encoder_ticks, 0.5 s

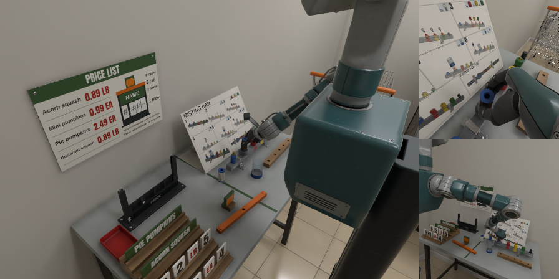R joints 58 76 -104 111 7 -63 162, 467 -394 115, 49 14 -86, 28 -96 0, 23, tips 15 27 124, 24 65 125, 6 65 125, -10 40 65, -21 39 59. Torso joints 886. Base. Camera -9 523 833, 49 -66 -57, -80 -60 0
2712,2910,860,3316,2125,1332,3886,23,15,27,124,24,65,125,6,65,125,-10,40,65,-21,39,59,886,0,0,2048

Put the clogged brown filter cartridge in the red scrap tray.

2731,2938,877,3352,2152,1320,3850,7,16,39,121,23,57,123,6,57,123,-10,40,60,-20,40,55,886,0,0,2048
